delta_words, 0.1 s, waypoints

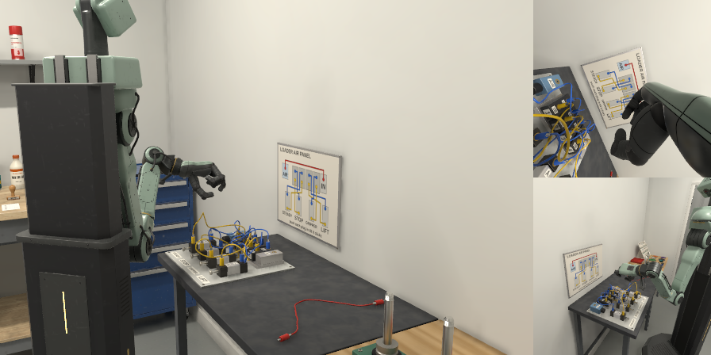R -177 409 1803, 63 72 -29, 70 -36 62, 12, tips 22 34 129, 23 79 130, 8 53 89, -13 49 79. Base. Camera 651, 0 19 98, 100 0 0

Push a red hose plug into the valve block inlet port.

R right 52 down 2 near 41 tipaway 10 cw 8 open 1t500500499i500500500m500500499r500500500 B500500500
